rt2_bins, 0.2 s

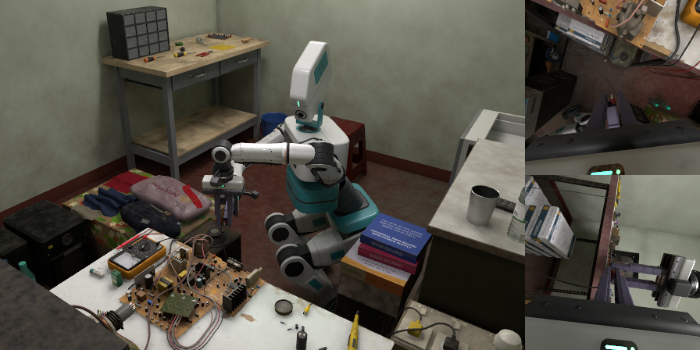R 460 373 22, 25 97 0, 1 -1 100, 9. L 473 396 29, 1 4 -100, 97 -25 0, 24. Camera 597 1612 866, -18 -86 -47, -98 20 1

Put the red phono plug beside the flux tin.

0 128 128 128 128 128 128 255 128 128 128 127 129 128 255
